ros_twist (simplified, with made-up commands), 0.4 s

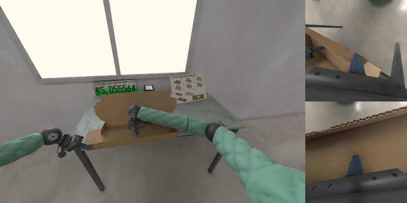R 729 29 875, 0 0 -100, -3 100 0, 0. L 618 332 909, 13 -59 -80, 6 81 -58, 0. Base. Camera 147 -7 1537, 83 -12 -55, -14 -99 0

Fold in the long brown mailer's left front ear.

right_twist: {linear: {x: 0.001, y: -0.001, z: -0.001}, angular: {x: 0.00, y: 0.00, z: 0.00}}
right_gripper: {position: 0.000}
left_twist: {linear: {x: 0.147, y: -0.083, z: -0.005}, angular: {x: 0.00, y: 0.08, z: -0.01}}
left_gripper: {position: 0.000}
cmd_vel: {linear: {x: 0.000, y: 0.000}, angular: {z: 0.000}}
